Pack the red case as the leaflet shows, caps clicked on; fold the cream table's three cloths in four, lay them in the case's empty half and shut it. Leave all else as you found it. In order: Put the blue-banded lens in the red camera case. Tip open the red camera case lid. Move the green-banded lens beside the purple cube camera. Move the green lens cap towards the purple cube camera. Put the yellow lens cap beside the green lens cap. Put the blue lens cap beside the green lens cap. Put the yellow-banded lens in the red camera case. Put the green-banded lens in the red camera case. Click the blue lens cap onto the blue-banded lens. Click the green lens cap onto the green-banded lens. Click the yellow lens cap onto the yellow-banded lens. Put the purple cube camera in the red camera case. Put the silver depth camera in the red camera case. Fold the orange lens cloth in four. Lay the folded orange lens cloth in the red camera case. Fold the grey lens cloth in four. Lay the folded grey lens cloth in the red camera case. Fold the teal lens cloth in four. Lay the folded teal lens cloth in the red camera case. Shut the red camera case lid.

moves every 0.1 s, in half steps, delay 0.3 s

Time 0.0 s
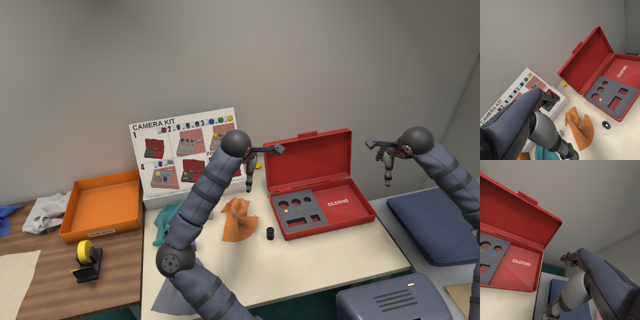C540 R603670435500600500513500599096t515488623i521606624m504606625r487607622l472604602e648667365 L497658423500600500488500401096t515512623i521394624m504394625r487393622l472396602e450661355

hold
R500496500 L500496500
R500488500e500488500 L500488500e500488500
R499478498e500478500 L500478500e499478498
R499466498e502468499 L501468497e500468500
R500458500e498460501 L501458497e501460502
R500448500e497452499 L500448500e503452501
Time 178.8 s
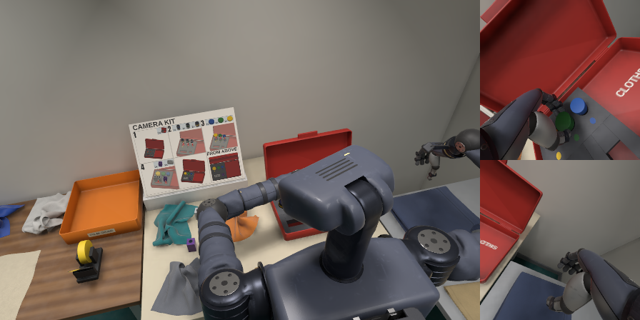C540 R646686450500600500496500600059t515510624i521584625m504584625r487585622l473586609e676654353 L540728462500600500500500400032t516478624i524430625m506431625r490457556l478458551e466679403

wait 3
Lt501482496
hold
L500504500t501476493i498512497m499511496
L500508500t502469490i498515496m499514495
L500510500i498516496
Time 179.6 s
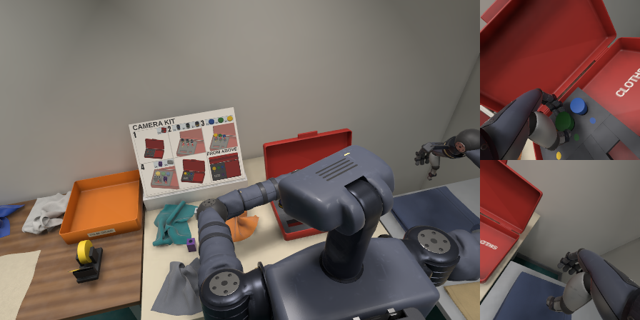C540 R646686450500600500496500600059t515510624i521584625m504584625r487585622l473586609e676654353 L540728462500600500500500400032t516478624i524430625m506431625r490457556l478458551e466679403

L500512500t503468489i498517495m500515494
hold
L498514501
L497516499
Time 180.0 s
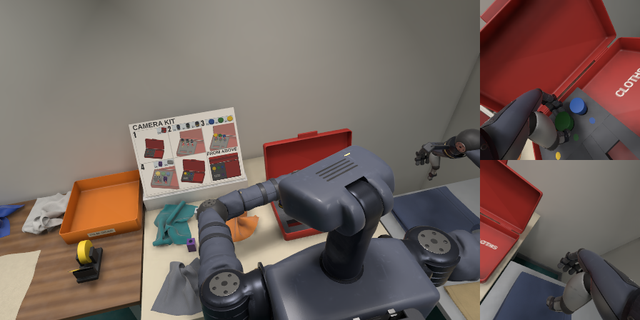C540 R646686450500600500496500600059t515510624i521584625m504584625r487585622l473586609e676654353 L540728462500600501500501400031t515477624i524431625m506431625r490457556l478458551e466679403

hold
L500516500
hold
hold
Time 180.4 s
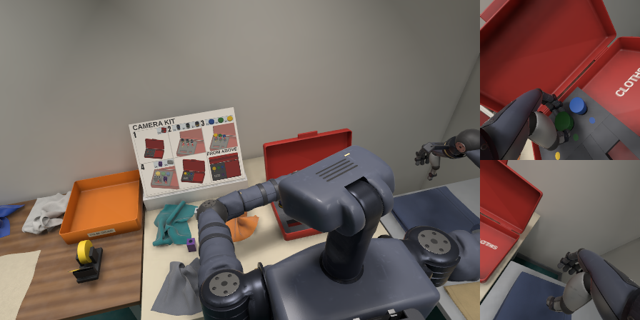C540 R646686450500600500496500600059t515510624i521584625m504584625r487585622l473586609e676654353 L540729462500600501500501400031t515477624i524431625m506431625r490457556l478458551e466679403

L500518500
hold
hold
L499518498
hold
L497520499
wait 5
L500512500
L500508500
L500502500
L499496498
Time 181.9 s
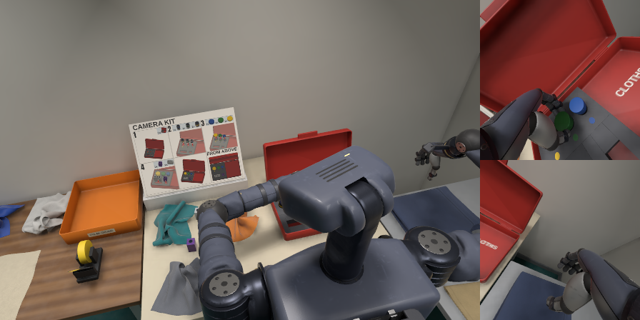C540 R646686450500600500496500600059t515510624i521584625m504584625r487585622l473586609e676654353 L540729462500600501500501400031t515477624i524431625m506431625r490457556l478458551e466680403

L499494498
L500490500
L500490500
hold
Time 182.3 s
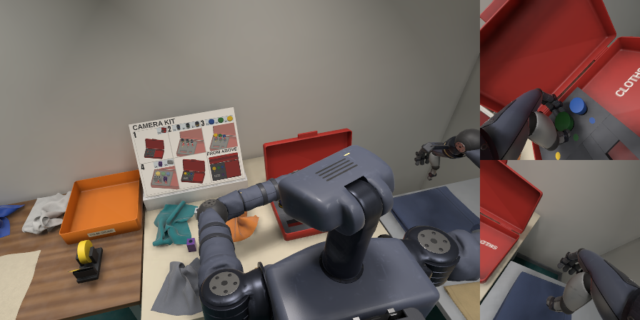C540 R646686451500600500496500600059t515510624i521584625m504584625r487585622l473586609e676654353 L540728462500600500500500400031t515477624i524431625m506431625r490457556l478458551e466679403

hold
hold
L500504500
L500506500
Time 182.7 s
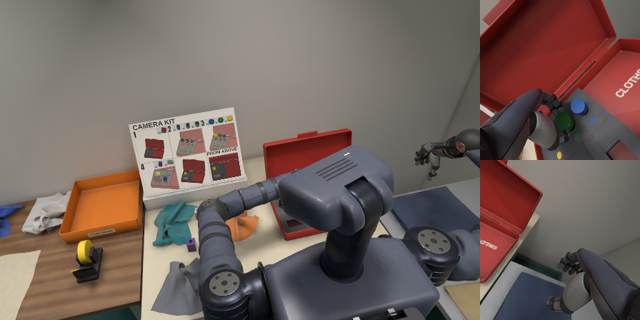C540 R646686451500600500496500600059t515510624i521584625m504584625r487585622l473586609e676654353 L540727462500600500500500400031t515477624i524431625m506431625r490457556l478458551e466679403

L499506498t505468489m500514495
hold
hold
hold
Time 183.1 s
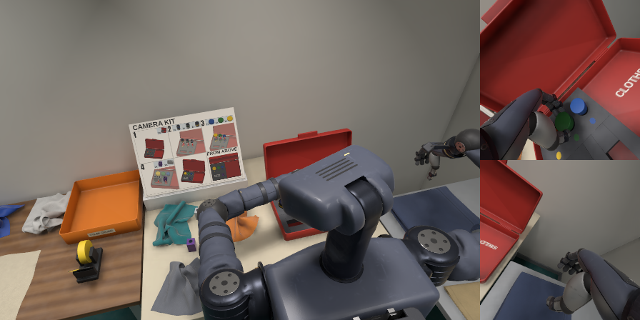C540 R646686451500600500496500600059t515510624i521584625m504584625r487585622l473586609e676654353 L540728462500600500500500400031t515477624i524431625m506431625r490457556l478458551e466679403

Lt502483496i499509498m500507498
Lt499500500i500501500m500501500
Lt500502500i500499500m500499500
Lt500503500i500497500m500498500
Lt500503500i500496500m500496500
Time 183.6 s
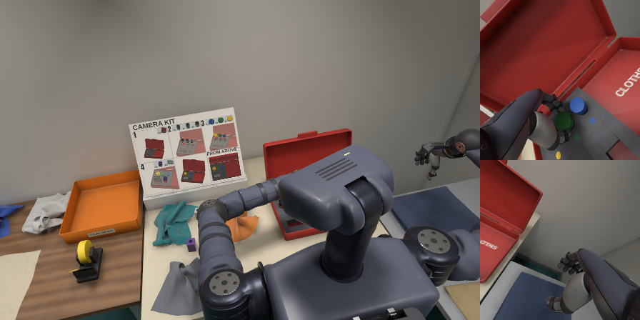C540 R646686451500600500496500600059t515510624i521584625m504584625r487585622l473586609e676654353 L540728462500600500500500400033t516478624i525430625m507431625r490457556l478458551e466679403

Lt500507500i499492500m500492500r500501502l500501501
Lt500505500i499494500r500501504l501502505
Lt500503500l500501503
Lm500499500r500501506l501502505
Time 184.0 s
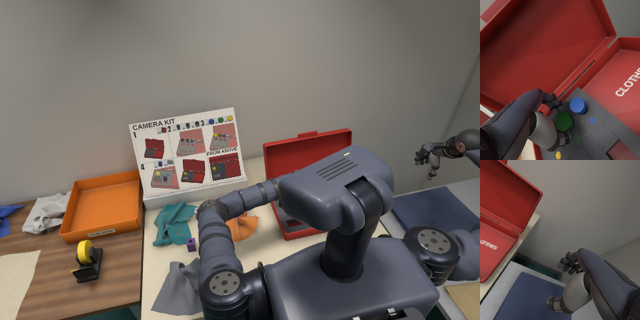C540 R646686450500600500496500600059t515510624i521584625m504584625r487585622l473586609e676654353 L540728462500600500500500400042t515483624i525425626m507426625r490458556l478458551e466679403

Lt500499500l501501504
Lr500501505
Lr500500502
Lr500500502l500500502
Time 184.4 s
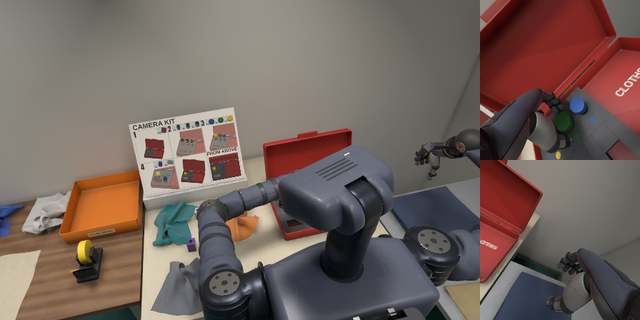C540 R646686451500600500496500600059t515510624i521584625m504584625r487585622l473586609e676654353 L540728462500600500500500400049t515486624i524422625m507422625r490459562l478460556e466679403

Lr500500501
hold
L500488500m500499500
L500466500
L488450491500502500500t500501500i500499500
L469448476499508498500
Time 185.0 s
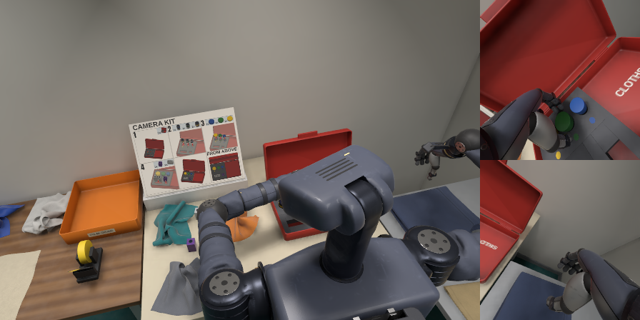C540 R646686451500600500496500600059t515510624i521584625m504584625r487585622l473586609e676654353 L540728462500600500500500400048t515485624i524422625m507422625r490459566l478461560e466679403

L446460463499512498500t500502500i500498500m500499500e431478485
L432480455500516500500
L425496449500518500500m500499500
L425502449498518501500
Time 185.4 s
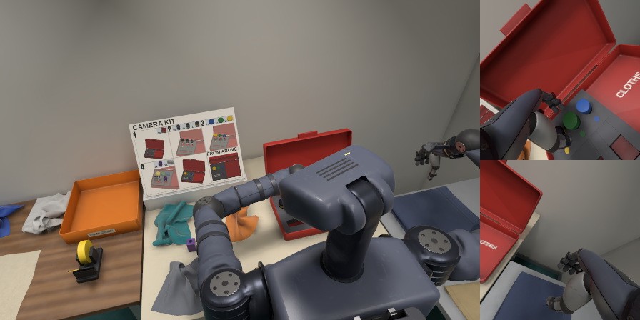C540 R647686451500600500496500600059t515510624i521584625m504584625r487585622l473586609e676654353 L536718459500600500496500400050t515485624i524421625m507421625r490459566l478461560e457674402

L425502449498518501500t500501500i500499500m500499500
L425500449498518501500e415492443
L425500449499518498500t500501500i500499500m500499500e415490434
L425500449499518498500t500501500i500499500m500499500e421490429
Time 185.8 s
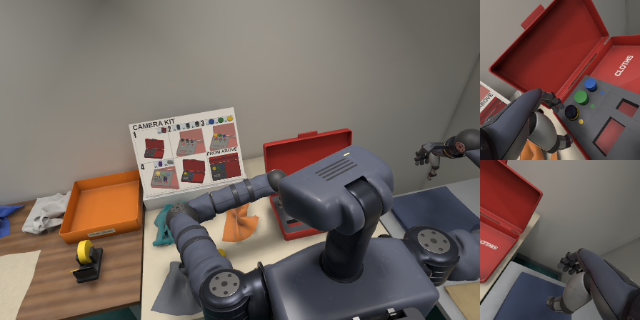C540 R646686451500600500496500600059t515510624i521584625m504584625r487585622l473586609e676654353 L522717449500600500485501401052t515487624i524420625m507420625r490459566l478461560e443675395

L424500448498518501500t500502500i500499500m500499500e425488424
L425498449498518501500t500501500i500499500
L425500449500518500500t500501500i500499500m500499500
L425500449500518500500t500501500i500499500
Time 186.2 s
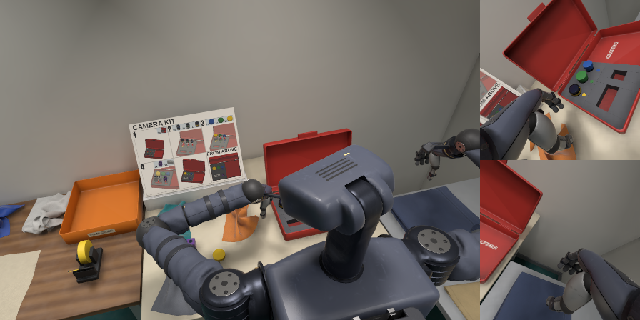C540 R646686451500600500496500600059t515510624i521584625m504584625r487585622l473586609e676654353 L506717438501600500472500404054t515487624i524419625m507419625r490459566l478461560e425673381

L425500449497518499500i500499500m500498500
L425500449497518499500t500501500i500499500
L427506448500516500500t500501500i500499500
L430518449500514500500
